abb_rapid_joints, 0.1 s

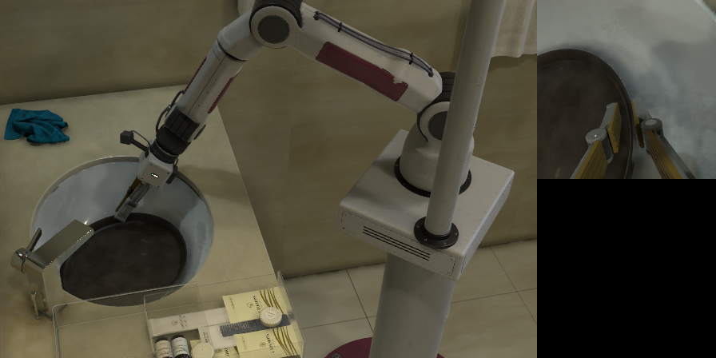R joints -23 59 94 -74 -13 -112, 624 325 715, 37 40 -84, 56 -81 -14, 16. Camera -396 1473 2131, 37 -66 -65, -86 -51 4
MoveAbsJ [-23.1,58.7,94.1,-74.2,-13.2,-112.0], vmax, fine, tool0;
g_MoveTo 15.9;

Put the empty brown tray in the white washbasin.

MoveAbsJ [-23.2,58.1,94.5,-74.0,-13.0,-112.3], vmax, fine, tool0;
g_MoveTo 22.5;
